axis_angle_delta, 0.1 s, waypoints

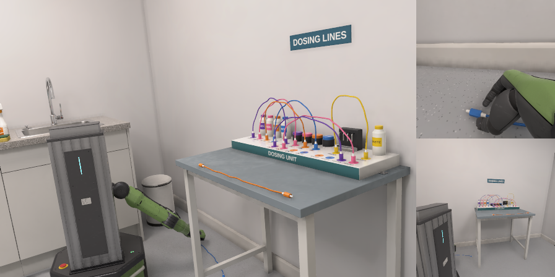R 352 -637 24, 58 12 -81, 21 -98 1, 13, tips 15 28 124, 16 67 126, 6 43 74, -10 40 66. Base. Camera -1952 -230 1220, 95 -23 -19, -25 -96 -9

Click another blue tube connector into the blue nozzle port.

position: 1.1 0.2 -1.1; rotation: -0.80 -0.29 -0.53 0.5; thumb: 0.0 0.0 0.0; index: 0.0 0.0 0.0; middle: 0.0 0.0 -0.1; ring: 0.0 0.0 0.0
base: 0.0 0.0 0.0
